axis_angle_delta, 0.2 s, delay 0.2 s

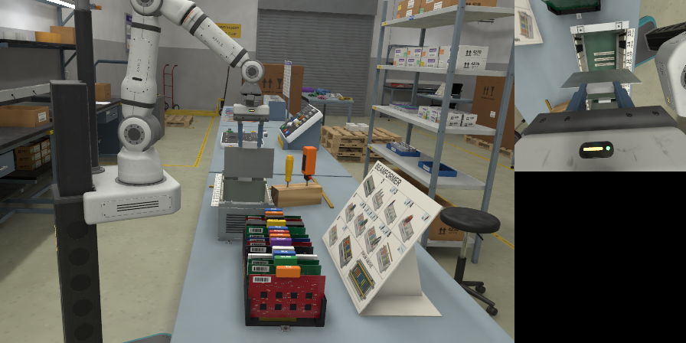R 365 -180 286, 0 -1 -100, -91 41 0, 49. Base. Camera -250 -1379 549, 46 85 -26, 88 -46 5

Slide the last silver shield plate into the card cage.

position: 1.4 4.1 -3.2; rotation: 0.89 -0.45 0.06 0.4; gripper: 4.0
base: 0.0 0.0 0.0
